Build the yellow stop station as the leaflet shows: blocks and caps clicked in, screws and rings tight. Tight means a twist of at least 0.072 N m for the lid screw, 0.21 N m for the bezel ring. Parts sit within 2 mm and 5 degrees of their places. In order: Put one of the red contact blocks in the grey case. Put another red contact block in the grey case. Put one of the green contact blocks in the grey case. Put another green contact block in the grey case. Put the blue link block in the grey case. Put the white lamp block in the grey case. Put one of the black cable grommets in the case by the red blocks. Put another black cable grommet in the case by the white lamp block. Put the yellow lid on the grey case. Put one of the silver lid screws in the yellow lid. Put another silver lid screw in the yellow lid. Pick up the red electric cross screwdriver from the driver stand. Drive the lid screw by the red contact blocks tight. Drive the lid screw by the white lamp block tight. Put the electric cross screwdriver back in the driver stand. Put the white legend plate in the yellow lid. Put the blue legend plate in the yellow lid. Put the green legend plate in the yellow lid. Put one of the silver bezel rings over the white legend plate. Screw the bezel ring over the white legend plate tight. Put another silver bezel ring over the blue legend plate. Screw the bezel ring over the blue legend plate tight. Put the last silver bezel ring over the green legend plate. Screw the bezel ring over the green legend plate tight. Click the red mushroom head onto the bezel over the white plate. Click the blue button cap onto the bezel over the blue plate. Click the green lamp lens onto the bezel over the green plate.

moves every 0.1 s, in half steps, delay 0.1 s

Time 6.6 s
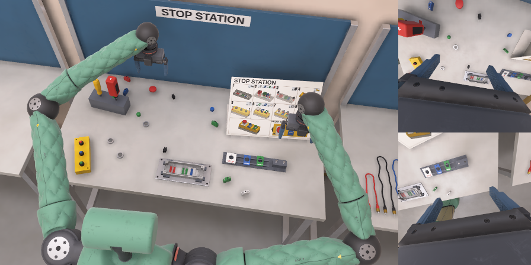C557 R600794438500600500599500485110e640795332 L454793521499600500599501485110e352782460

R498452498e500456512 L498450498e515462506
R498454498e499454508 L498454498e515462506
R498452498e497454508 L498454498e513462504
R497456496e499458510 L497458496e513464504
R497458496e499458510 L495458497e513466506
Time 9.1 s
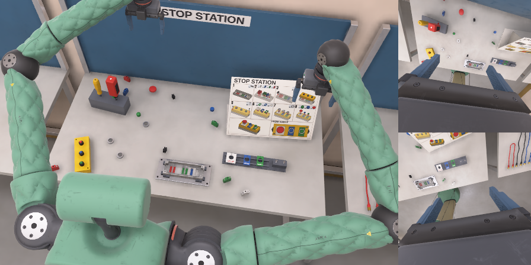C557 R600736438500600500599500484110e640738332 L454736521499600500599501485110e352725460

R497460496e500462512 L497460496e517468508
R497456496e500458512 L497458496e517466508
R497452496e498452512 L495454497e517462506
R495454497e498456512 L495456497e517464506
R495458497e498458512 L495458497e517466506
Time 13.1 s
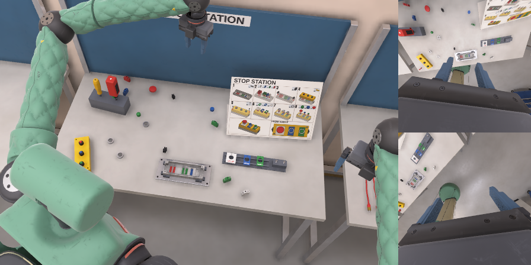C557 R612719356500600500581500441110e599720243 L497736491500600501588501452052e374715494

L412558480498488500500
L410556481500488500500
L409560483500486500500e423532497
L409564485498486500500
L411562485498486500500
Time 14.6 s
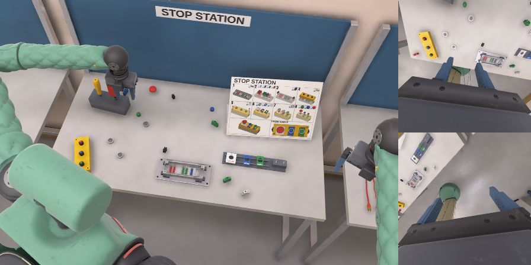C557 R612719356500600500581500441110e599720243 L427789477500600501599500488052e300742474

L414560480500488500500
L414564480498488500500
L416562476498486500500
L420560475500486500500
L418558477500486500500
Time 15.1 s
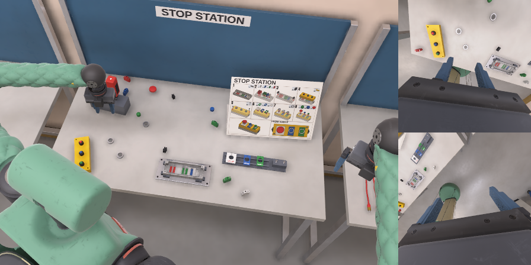C557 R612719356500600500581500441110e599720243 L405807470500600500600500501052e279747455

L416556480500486500500
L418558477500488500500
L420558477500488500500
Re503498510 L420560475500486502500e452500430
L419562471500486502500
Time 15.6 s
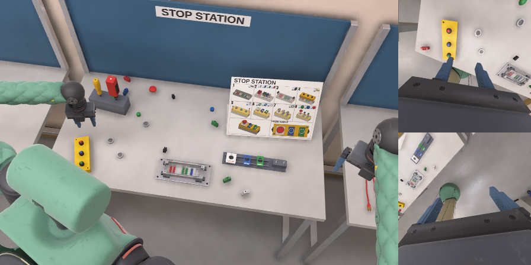C557 R612719356500600500581500441110e599720244 L383824464500600500599500513052e262747434

L417566468500486500500
L418566463500486500500
L420562461500488500500
L421558459500488500500e470484432
L419560457500486500500e474486431
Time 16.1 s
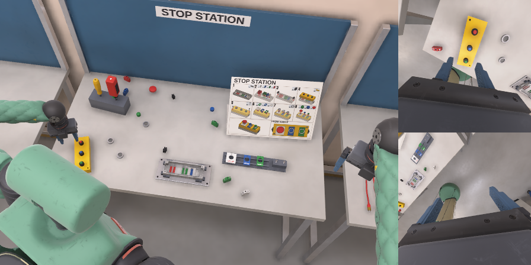C557 R612719356500600500581500441110e599720244 L361842454499600500597501526052e251742411

L423562457500486500500e477486437
L427566456500488500500e482484448
L431568457500488500500e488484461
L447564469500488500500e493492483
L462562477500490500500e501502504
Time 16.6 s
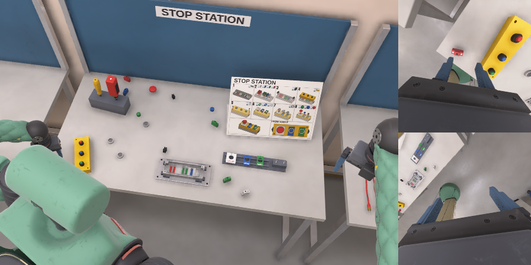C557 R612719356500600500581500441110e600720244 L343860443500600500593500537052e246738397

L480546489
L493530497
L498516500
L498506498
L498500498
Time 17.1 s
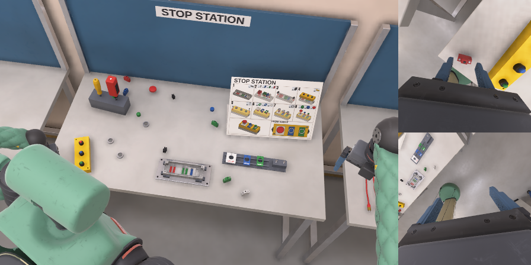C557 R612719356500600500581500441110e600720244 L340868442500600500592500539052e247739400

hold
hold
hold
hold
hold
hold
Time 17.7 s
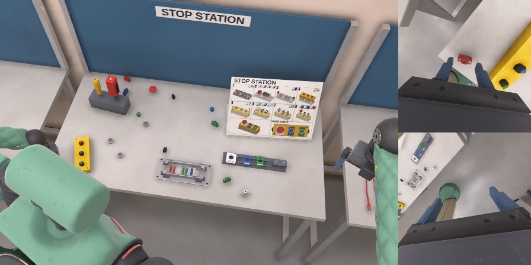C557 R612719356500600500581500441110e600720244 L340868442500600500592500539052e247739401

L497496496
hold
hold
hold
hold
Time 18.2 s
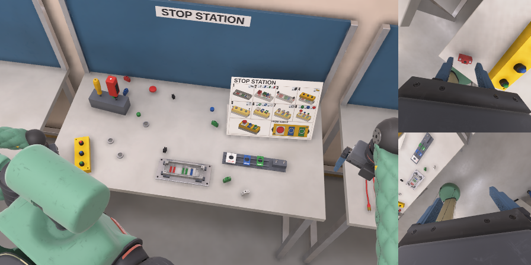C557 R612719356500600500581500441110e600720244 L340868442500600500592500539052e247739400

L500510498500506500500
L500520498502510500500
L500522498502508500500
L500520498e507514519
L500516498
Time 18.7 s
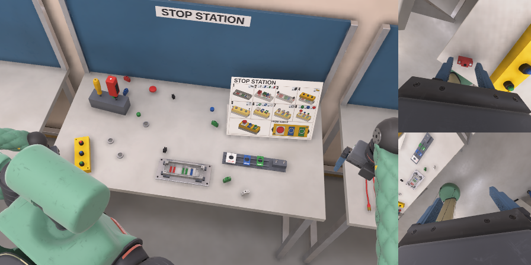C557 R612719356500600500581500441110e600720244 L340873442500600501594500534052e248740404

L498508498
hold
hold
L500498498500500500473
hold
hold
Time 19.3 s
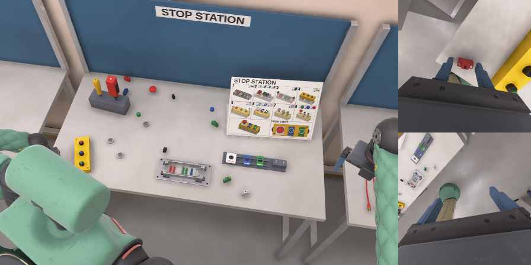C557 R612719356500600500581500441110e600720244 L340874442500600501594500534044e249741405

hold
L500496498
L498486498
L500474498500498500500
L508454499500494500500
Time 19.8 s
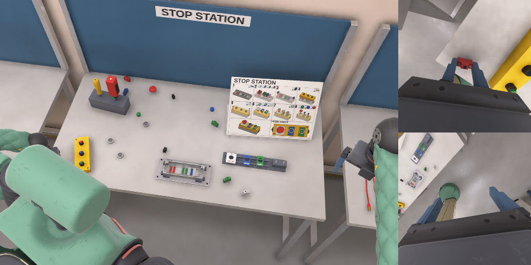C557 R612719356500600500581500441110e600720244 L340873442500600501594500534035e248740403

L520440501500488500500e495498482
L548442507500482500500e504516512
L579450513500478500500e518528558
L596462519500478500500e536538594
L604476517500478500500e547538613
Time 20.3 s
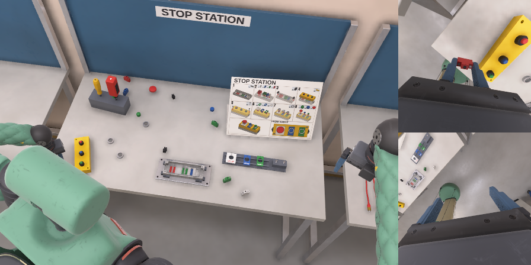C557 R612719355500600500581500441110e600720244 L353859444499600501588500548035e250744411

L604488519500476500500
L604492517500476498500
L603494513500478498500
L609496511500476500500
L606498507500476500500
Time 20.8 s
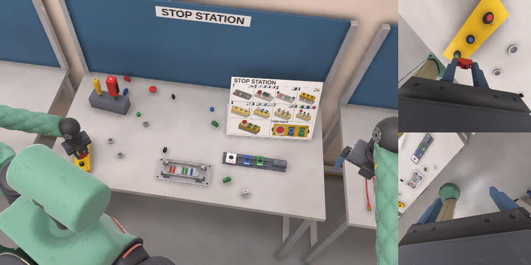C557 R612719356500600500581500441110e599720244 L382856450499600500575501566035e270752444

L606498505500478498500e610516616
L606498503502478498500e612512607
L607498501502476500500
L605498499500476500500
L604498495500478498500
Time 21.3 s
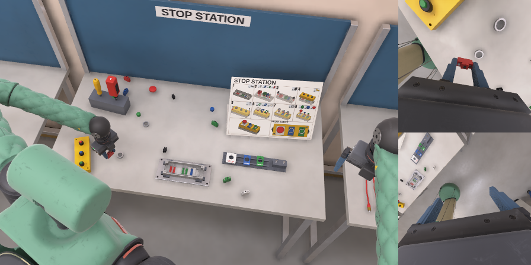C557 R612719356500600500581500441110e599720244 L412857452499600500558501582035e300756473

L602498489500478498500e623516569
L607498483500476498500e629514566
L609496482500476498500e631520556
L604496481500476500500e630518548
L602496479502478500500
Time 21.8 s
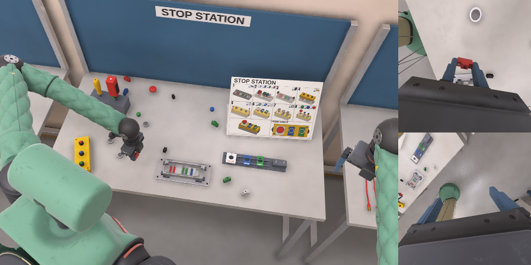C557 R612719356500600500581500441110e599720243 L441857449499600499539501592035e332760489

L602496477500478498500
L600502478500476498500
L592508479500476498500e615522516
L574518483500482498500e594524509
L551528489500486500500
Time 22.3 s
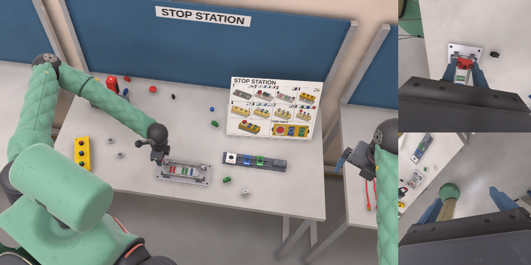C557 R612719356500600500581500441110e599720243 L469858443499600499518501598035e362766495

L523530495
L504522499502498498500
L496512501
L496506501
L498504500
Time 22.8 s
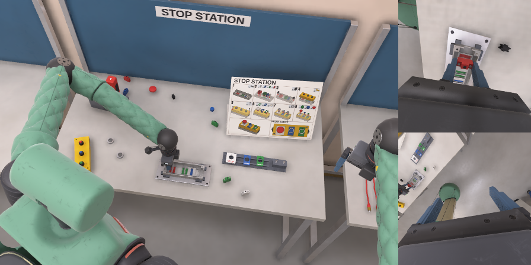C557 R612719356500600500581500441110e599720243 L474864443500600500513500599035e366771495

hold
hold
hold
hold
hold
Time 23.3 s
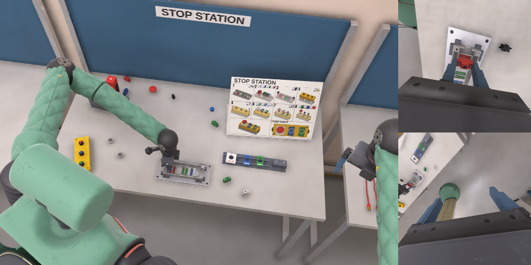C557 R612719356500600500581500441110e599720243 L474865443500600500513500599035e366771495

hold
hold
L496498499
hold
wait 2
L498510500
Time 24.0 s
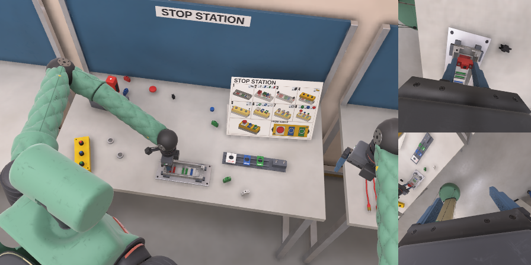C557 R612719356500600500581500441110e599720243 L474865443500600500513500599035e366771495

L500524500500498500500
L500522500
L500512500
L500504500
L500502500
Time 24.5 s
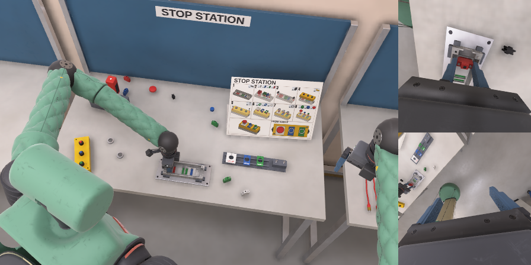C557 R612719356500600500581500441110e599720243 L475870443499600500512500599035e367774494

R496496499 L496500501
hold
L494500499
L495500497
L499500496
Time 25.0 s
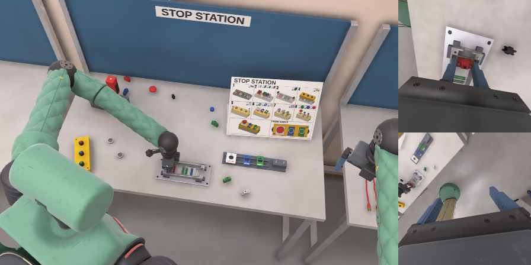C557 R612719356500600500581500441110e599720243 L474870443500600500512500599035e366774494

L501500496
L500502498
L498504500
L498510500
L498514498
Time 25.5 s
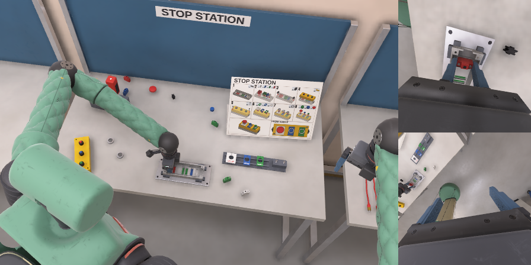C557 R612719356500600500581500441110e599720243 L475871443499600500512500599035e367775494

L498510498
hold
hold
L498506498
L498504498498500500515e510500501
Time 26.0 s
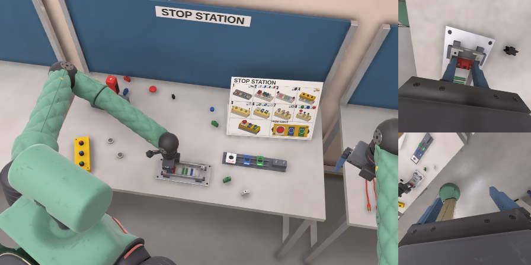C557 R612719356500600500581500441110e599720243 L475871443499600500512500599035e367775494

L498504498498500500504
hold
L498502498500500498500
hold
L496496501
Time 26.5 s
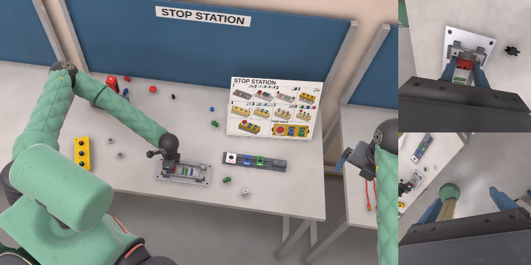C557 R613719356500600500581500441110e599720243 L475872443500600500512500599039e368775494

L496494501
L498484500
L498474500
L496466499
L494462503500502500500
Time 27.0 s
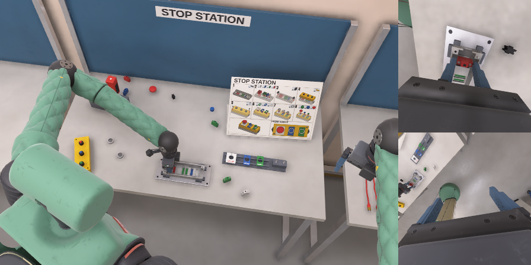C557 R612719356500600500581500441110e599720243 L475867443500600500512500599039e366772494

L493460523500510500500
L491460550500518502509
L487470579501526504500e484458504
L486482597501532506500
L483490607503534506500
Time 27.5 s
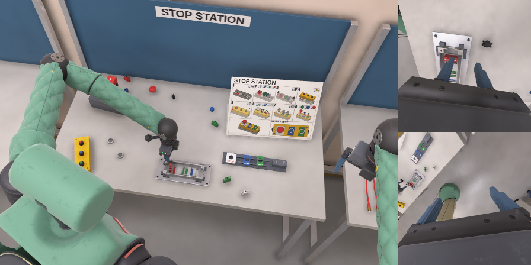C557 R612719356500600500581500441110e599720243 L472859459497600500531501595048e360763495

L481494610503536506500
L483496607503536508500
L482496612505536507500
L481496610507536507500e502482502
L481496608507536507500e510482503
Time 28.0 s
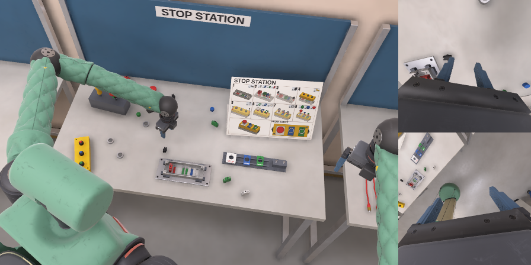C557 R612719356500600500581500441110e599720243 L468859489491599506561501579048e354757495

L483498609509536507500e510486503
L483498607509534507500e512494502
L481498608509534507500e512494502
L477498608509536505500e506494501
L475496607508536503500e506496501
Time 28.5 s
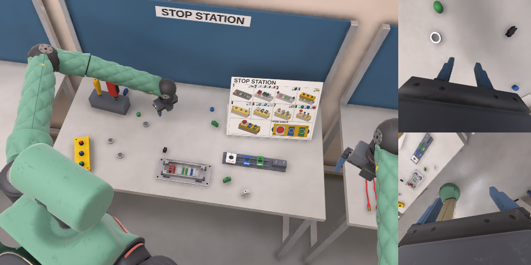C557 R612719356500600500581500441110e599720243 L463859519489598516584501554048e353753495

L471496605508534503500e500500500
L467496608508536503500
L466496604506536501500
L462494602504536501500
L453496594504534499500e490500497
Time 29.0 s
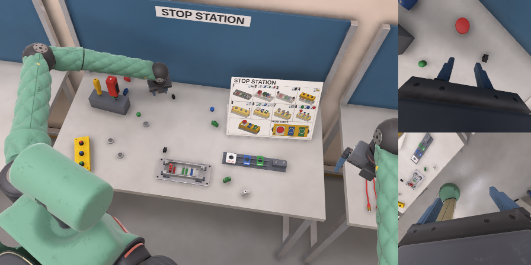C557 R612719356500600500581500441110e599721243 L454858548493597524597501523048e349752494

L442496587502536500500
L433494580502536500500
L423496570502536500500
L415498557500534500500
L406500546500534500500
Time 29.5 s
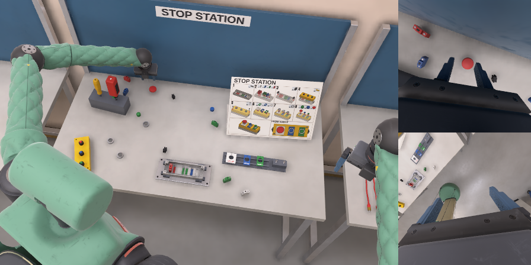C557 R612719356500600500581500441110e599720243 L435858569502597526599501490048e337752491

L402500536500536498500e451504485
L402502532500536498500
L405506530502534500500
L421520524502530500500
L442530516500522500500
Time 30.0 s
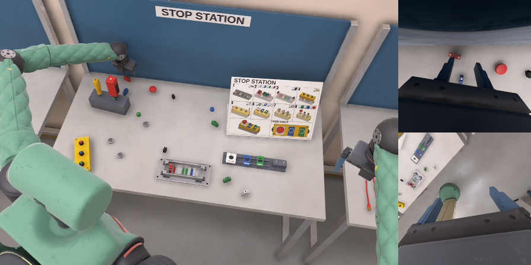C557 R612719356500600500581500441110e599720243 L410861577511596524591500459048e321754485

L471530506500512500500
L490524499
L499514496
L499506494
hold
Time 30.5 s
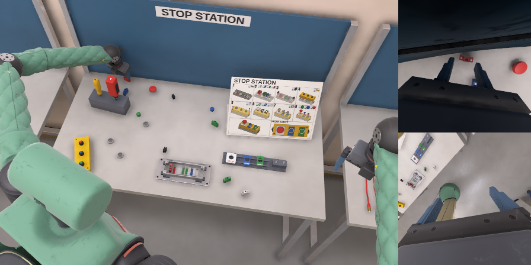C557 R612719356500600500581500441110e599720243 L406867578512596523589500454048e320756484

hold
hold
hold
hold
hold
L502496498
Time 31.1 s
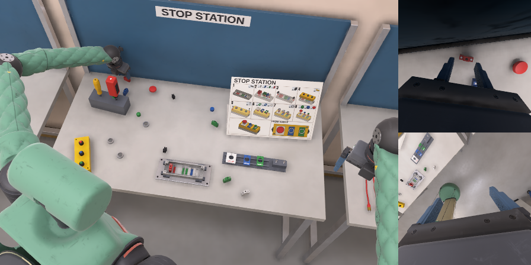C557 R612719356500600500581500441110e599720243 L406867578512596524589500454048e320756484

hold
L501496496
hold
hold
hold
